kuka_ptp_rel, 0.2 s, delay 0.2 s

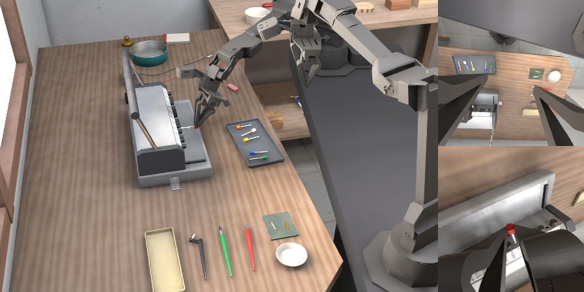R joints 46 44 57 -8 46 44, 530 -11 907, 45 32 -83, -17 95 27, 10. L joints 60 13 61 -2 107 60, 268 119 1121, 2 3 -100, 0 100 3, 66. Camera 500 1235 1753, -2 -80 -60, -100 4 -2

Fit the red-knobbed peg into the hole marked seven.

R: PTP_REL {A1 -0.03, A2 0.06, A3 -0.08, A4 0.03, A5 0.01, A6 -0.02}
R: GRIP(0.3)
